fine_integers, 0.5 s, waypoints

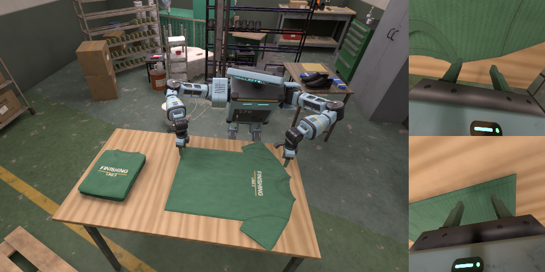R 462 -469 76, 0 0 -100, -99 13 0, 63. L 514 163 72, -1 0 -100, -99 13 1, 63. Base. Camera 1445 -286 1045, -76 -4 -65, -5 100 1
46223,-46858,7628,-20670,23624,0,6298,51411,16337,7198,20680,-23511,-132,6285,0,0,0

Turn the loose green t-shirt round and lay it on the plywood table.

46237,-46871,5781,-21113,23230,4,5998,51429,16372,5304,21087,-23145,-129,5985,-2,0,0
